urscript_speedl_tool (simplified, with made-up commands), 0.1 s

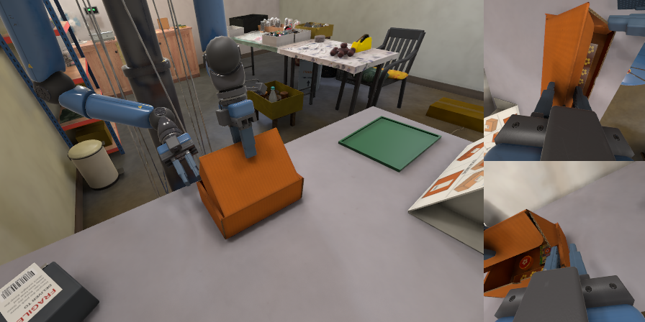R -167 391 447, 46 38 -80, -89 20 -41, 22. L -19 333 473, 14 96 -25, -48 29 83, 38. Base. Camera 495, -5 61 79, 100 9 0

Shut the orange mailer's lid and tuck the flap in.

right: speedl(in_tool([0.012, 0.046, -0.008, -0.02, -0.65, 0.33]), a=5)
right: rq_move(194)
left: speedl(in_tool([-0.004, 0.058, 0.043, 0.69, 0.01, 0.01]), a=5)
left: rq_move(159)
set_base([0.000, 0.000, 0.00])
